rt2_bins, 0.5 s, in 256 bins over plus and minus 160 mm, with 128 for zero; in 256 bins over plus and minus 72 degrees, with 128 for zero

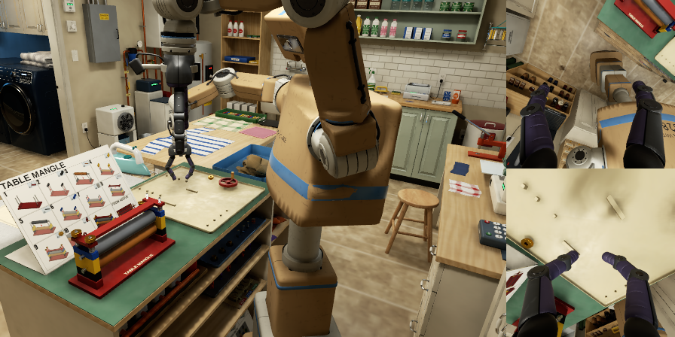R 405 -495 112, 0 0 -100, -99 -17 0, 36, tips 0 -27 146, 0 26 146. L 343 235 519, 0 0 -100, 0 -100 0, 126, tips 0 75 146, 0 -74 147. Base. Camera 296 915 725, -13 -92 -38, -99 12 4

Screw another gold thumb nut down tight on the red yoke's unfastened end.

0 127 126 128 128 128 128 181 128 128 128 128 128 128 126 126 129 128 128 128 0 128 128 128 128 128 128 96 78 125
